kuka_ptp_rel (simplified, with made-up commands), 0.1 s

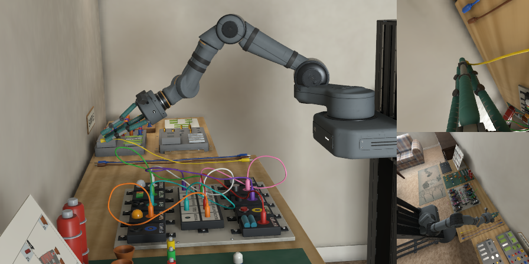R joints 58 -46 51 97 139 36 -87, 791 -186 119, 87 10 -49, -47 -17 -87, 15. Torso joints 712. Camera 596 1640 515, -5 -98 -21, -100 6 -3

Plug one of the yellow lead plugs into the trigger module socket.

PTP_REL {A1 -0.43, A2 -0.47, A3 -3.02, A4 2.19, A5 -4.21, A6 -2.34, A7 2.38}
GRIP(0.0)
